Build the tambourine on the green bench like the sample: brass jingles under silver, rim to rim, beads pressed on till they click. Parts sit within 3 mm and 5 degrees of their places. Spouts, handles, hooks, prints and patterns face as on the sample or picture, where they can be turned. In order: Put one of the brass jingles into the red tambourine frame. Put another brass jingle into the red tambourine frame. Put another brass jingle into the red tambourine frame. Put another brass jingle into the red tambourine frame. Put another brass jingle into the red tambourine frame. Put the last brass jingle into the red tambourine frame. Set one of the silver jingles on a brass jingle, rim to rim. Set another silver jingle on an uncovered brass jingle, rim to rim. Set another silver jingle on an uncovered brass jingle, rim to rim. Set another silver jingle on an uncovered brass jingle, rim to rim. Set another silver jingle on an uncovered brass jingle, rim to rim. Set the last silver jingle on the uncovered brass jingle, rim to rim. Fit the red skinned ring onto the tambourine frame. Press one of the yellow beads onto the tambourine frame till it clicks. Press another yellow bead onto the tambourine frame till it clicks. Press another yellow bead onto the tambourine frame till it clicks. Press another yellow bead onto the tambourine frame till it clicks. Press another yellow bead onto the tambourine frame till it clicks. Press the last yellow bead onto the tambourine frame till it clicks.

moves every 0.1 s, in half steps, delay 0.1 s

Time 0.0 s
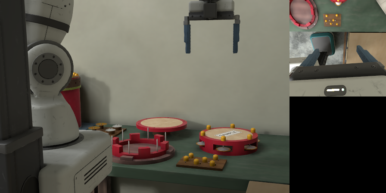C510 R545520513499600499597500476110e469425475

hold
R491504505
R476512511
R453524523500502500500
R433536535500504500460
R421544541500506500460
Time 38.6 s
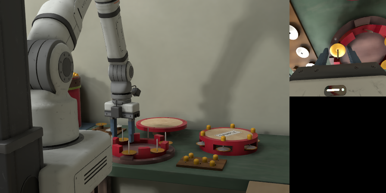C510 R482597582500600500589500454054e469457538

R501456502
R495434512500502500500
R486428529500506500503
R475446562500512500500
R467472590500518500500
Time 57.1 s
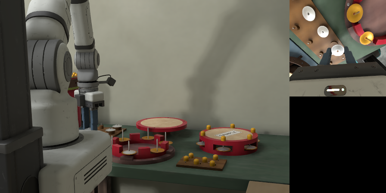C510 R459583576500600500568500426037e454445528

R588486454500482500500
R592496451499482498500
R592500451499480498500
R592500451499480498500
R594500450499480498500
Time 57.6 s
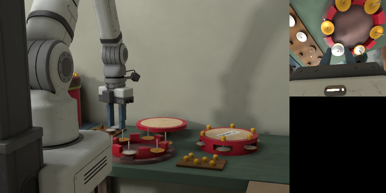C510 R483582563500600500580500439037e468441520

R594500450499480498500
R592502451499482498500
R588504452499484498500
R572506461499488498500
R551510474499492498500
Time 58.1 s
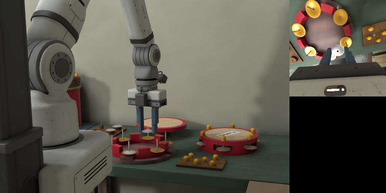C510 R507582551500600500588500453037e482442514

R525508486
R509502495
hold
hold
R498506501
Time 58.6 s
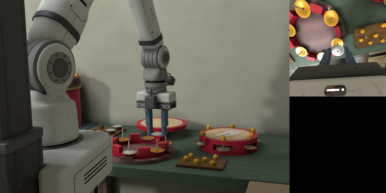C510 R510583549501600500589500454037e484442513

R498512501
R500520500
R500524500
R500530500
R500532500
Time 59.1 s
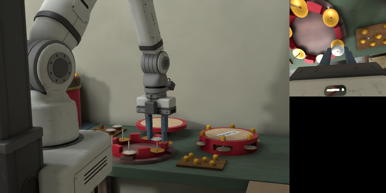C510 R510589549500600500589500454037e486446517

R500532500
R500528500
R500518500
R500510500500500500510
hold
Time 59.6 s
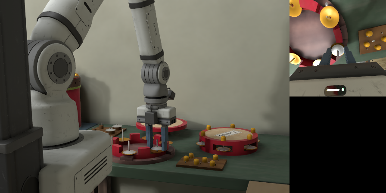C510 R510595549500600500589500454037e489450521

hold
hold
hold
hold
R500482500
R498462501
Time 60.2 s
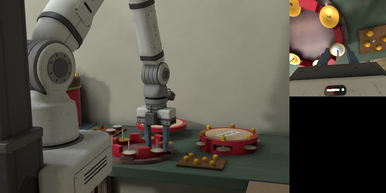C510 R510594549500600500589500454047e488449520

R494444506
R484438515500498500503
R461450535500494500500
R439470552501492502500
R428488566501490502500
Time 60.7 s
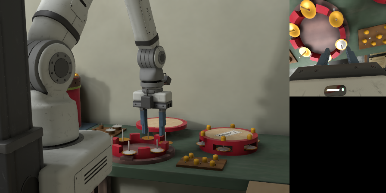C510 R502581556500600500590500457050e478442516

R424496567500490500500
R424500567500488500500
R424500567501486502500
R425500569501486502500
R422500568500488500500
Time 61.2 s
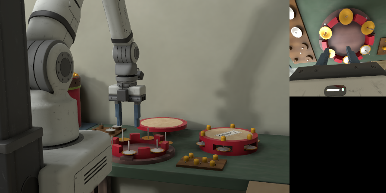C510 R481581574500600500595500468050e466444525

R422502566500488500500
R426506565501488502500
R430520564501488502500
R434532558500490500500
R450538542502494499500
